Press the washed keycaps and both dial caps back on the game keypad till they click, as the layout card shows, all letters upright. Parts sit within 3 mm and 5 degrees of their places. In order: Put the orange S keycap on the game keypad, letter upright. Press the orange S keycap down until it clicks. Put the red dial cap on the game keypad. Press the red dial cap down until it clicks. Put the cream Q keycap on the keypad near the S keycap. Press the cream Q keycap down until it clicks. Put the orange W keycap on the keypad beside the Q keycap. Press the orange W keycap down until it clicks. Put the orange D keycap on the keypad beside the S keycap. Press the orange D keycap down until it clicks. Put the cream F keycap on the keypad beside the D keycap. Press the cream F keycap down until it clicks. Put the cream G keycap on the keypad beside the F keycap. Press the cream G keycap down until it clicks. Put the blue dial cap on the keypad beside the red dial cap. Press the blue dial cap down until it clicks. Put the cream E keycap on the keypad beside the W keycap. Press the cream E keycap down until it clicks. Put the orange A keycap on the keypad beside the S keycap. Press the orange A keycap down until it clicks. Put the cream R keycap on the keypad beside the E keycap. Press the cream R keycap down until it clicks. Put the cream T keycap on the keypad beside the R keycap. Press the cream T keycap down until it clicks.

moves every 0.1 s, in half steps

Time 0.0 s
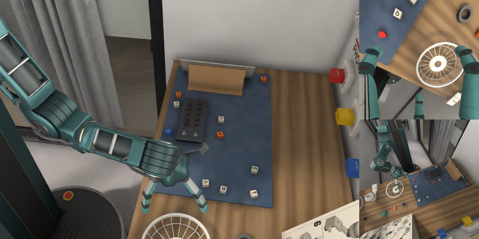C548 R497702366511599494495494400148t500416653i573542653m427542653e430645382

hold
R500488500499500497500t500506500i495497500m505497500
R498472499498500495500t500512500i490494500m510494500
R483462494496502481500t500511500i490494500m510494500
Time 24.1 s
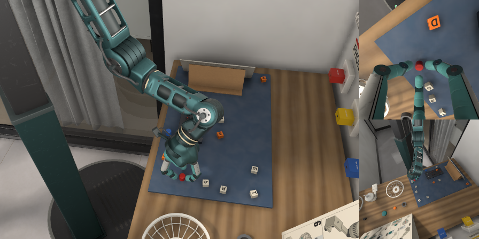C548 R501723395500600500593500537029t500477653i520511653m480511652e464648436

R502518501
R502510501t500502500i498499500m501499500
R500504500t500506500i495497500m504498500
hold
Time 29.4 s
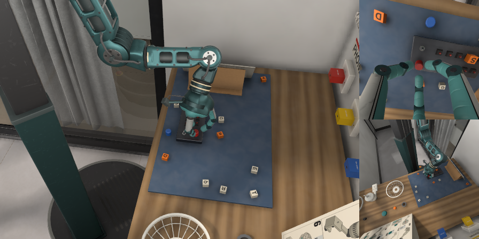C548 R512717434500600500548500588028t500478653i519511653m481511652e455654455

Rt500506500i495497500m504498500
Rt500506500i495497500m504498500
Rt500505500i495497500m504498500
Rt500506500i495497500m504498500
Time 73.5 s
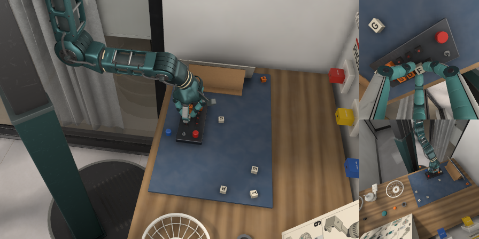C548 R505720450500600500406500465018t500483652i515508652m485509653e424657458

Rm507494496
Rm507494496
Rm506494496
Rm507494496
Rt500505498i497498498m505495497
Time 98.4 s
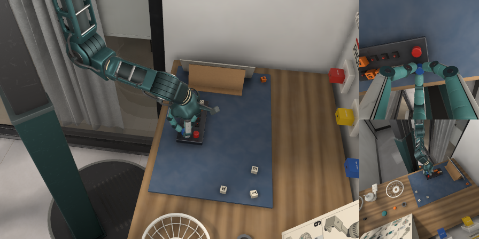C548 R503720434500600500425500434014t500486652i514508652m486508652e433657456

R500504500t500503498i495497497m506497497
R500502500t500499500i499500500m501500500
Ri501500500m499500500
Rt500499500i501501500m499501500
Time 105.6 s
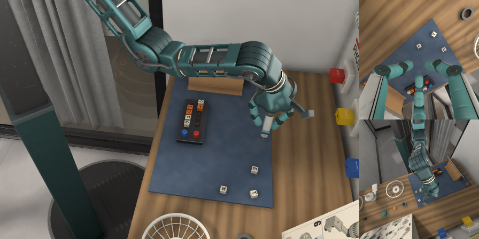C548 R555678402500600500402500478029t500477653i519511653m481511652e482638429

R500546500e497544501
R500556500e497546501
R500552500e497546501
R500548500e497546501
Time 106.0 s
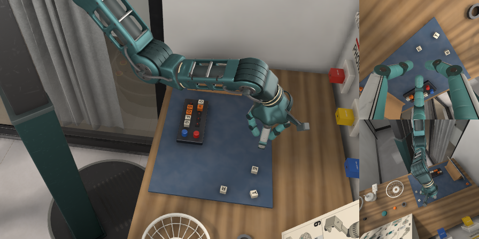C548 R555689402500600500402500478029t500477653i519511653m481511652e482647429

R500544500e497546501
R499544502e497546501
R499542502e499544502
R500542500e500544500
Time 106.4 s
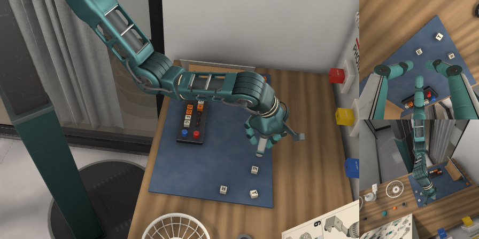C548 R555699402500600500402500478029t500477653i519511653m481511652e482657429

R500544500e500544500
R500542500e498544499
R500542500e497544501
R500542500e497544501
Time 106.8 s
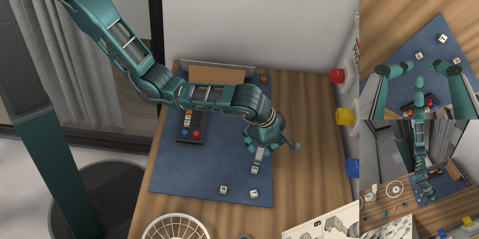C548 R555708402500600500402500478029t500477653i519511653m481511652e482666429

R500542500e498544499
R500542500e500544500
R500536500e500542500
R500524500e500536500
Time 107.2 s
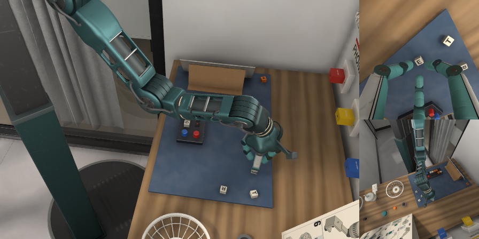C548 R555717402500600500402500478029t500477653i519511653m481511652e482676429

R500512500
hold
R500500500
hold
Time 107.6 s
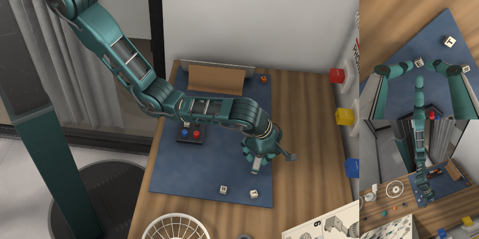C548 R555719402500600500402500478029t500477653i519511653m481511652e482678429

hold
R500514500
R501526503
R501528503
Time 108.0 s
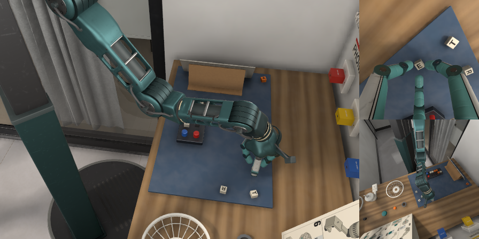C548 R556722402499600500402500478029t500477653i519511653m481511652e482678429

R499524502
R500518500
R500512500t500504500i497498500m502499500
R500504500499500497500t500506500i495497500m504498500
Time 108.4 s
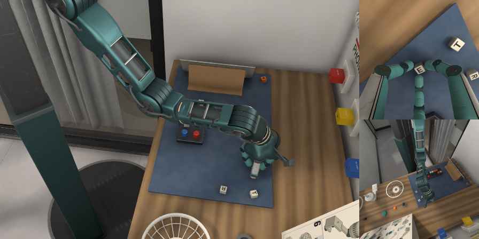C548 R556726402500600500402500478026t500479653i518511653m481511652e482679429

Rt500506500
Rt500506500i495497500m504497500
Rt500502499i498499499m501499499
Rt500504497i494497496m505497497
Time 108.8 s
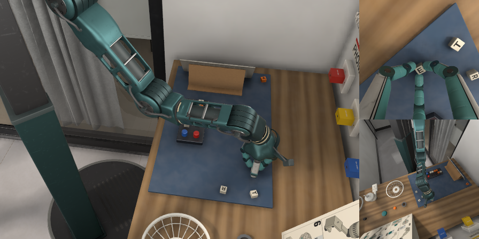C548 R556725402501600500402501478020t500483653i515509653m483510653e481680430

Rt500507496i490495494m509495495
hold
Ri492496496
Ri493496497
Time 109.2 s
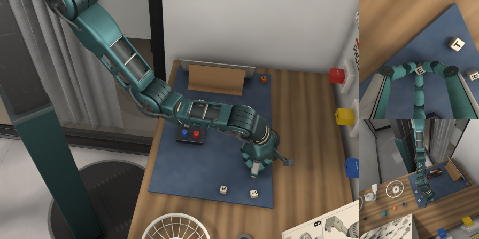C548 R556725402501600500402500478018t500484652i514508652m484509652e481680430

hold
hold
R500484500499500497500
R497468503497500490500
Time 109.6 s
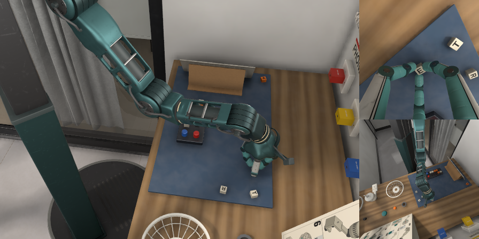C548 R556723402502600499402502478018t500484652i514508652m484509652e481680430

R489464513489500472500
R478466524481500454500
R464468542476500439500
R450474562476500429500
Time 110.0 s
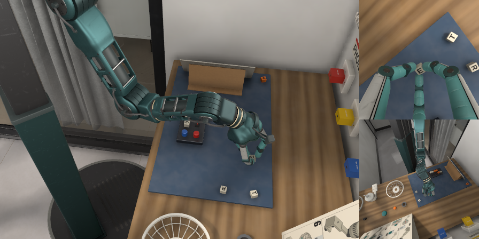C548 R551716408538591485409533476018t500484652i514508652m484509652e464692439

R436480578481500433500
R425484589492498454500
R422490596503496475500
R425494600508492490500
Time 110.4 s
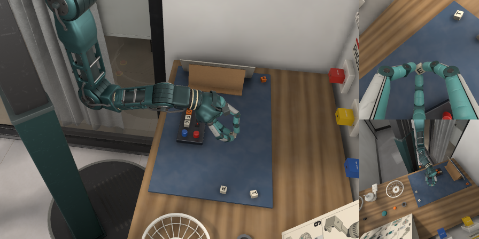C548 R538712425562576482422557473018t500484652i514508652m484509652e432700456

R427494600512490502500
R431494596515488523500
R442498585515488544500
R458504565515490561500
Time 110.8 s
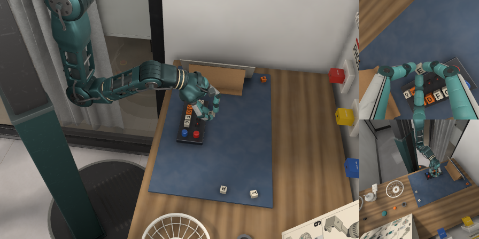C548 R523711446551586494417548471018t500484652i514508652m484509652e422700459

R471508549511494573500
R479512537508494580500i492497497m509495496
R485516528505496575500t500505498i492497497
R492518516503498553500i492497497
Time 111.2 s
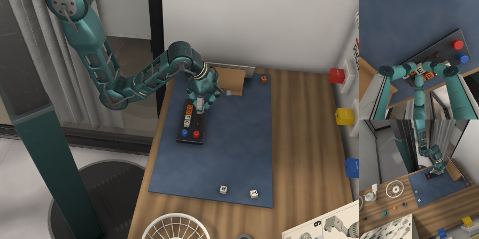C548 R517715455496600501405496469018t500484652i514508652m484509652e448699455

R495516507502500529500i492497497
R497508501i492497497
Ri492497497
Ri492497496
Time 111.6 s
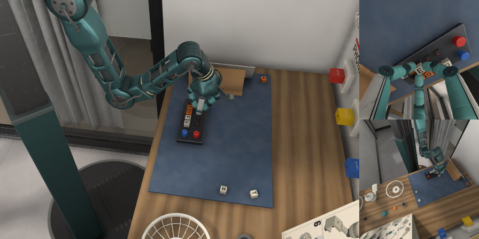C548 R516717456488599502406489469018t500484652i514508653m484509652e454697454

Ri492497496
R500504500500498500500i492497496
R500508500i492497497
R500512500i492497497
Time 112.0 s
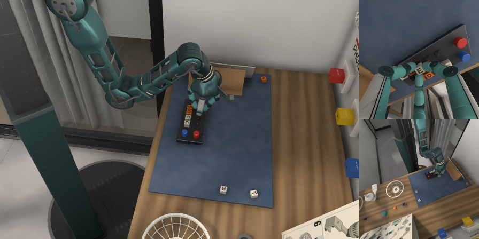C548 R516718456488599502406489468018t500484652i514508652m484509652e453698454

R500514500i492498497
R500512500i492497496
R500508500i492497496
Ri492497496
